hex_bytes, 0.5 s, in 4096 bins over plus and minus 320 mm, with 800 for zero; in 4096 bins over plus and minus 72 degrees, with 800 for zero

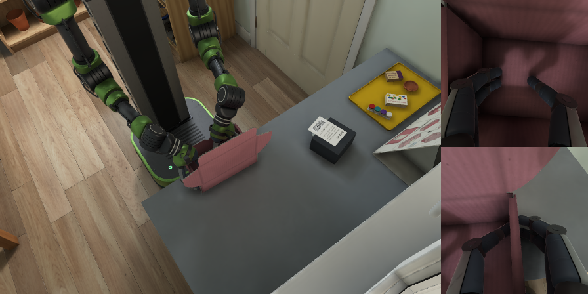R -178 1101 508, 36 66 -66, -87 -2 -50, 4, tips 0 -9 141, 12 12 145, -12 12 144. L -63 1102 630, 20 94 -27, -87 4 -50, 42, tips 0 31 146, 12 -29 146, -12 -29 147. Base. Camera 1845, -8 86 51, 100 9 0

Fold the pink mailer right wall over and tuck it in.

7F07FC80D7EA8307EDFFF8007F380780080080080080A8037FE7FF7FD7FF803800A29800800800800800800800800800800800800
